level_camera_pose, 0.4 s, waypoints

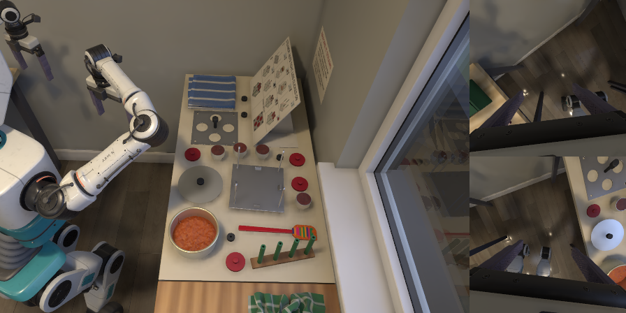R -373 935 900, 0 100 0, 89 0 -45, 128. L -756 970 1179, 0 100 0, 89 0 -45, 128. Base. Camera 1172, 4 78 62, 100 -5 0
R407734475500600500589500455128 L311742545500600500589500455128 B500500500

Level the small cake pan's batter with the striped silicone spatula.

B521499450
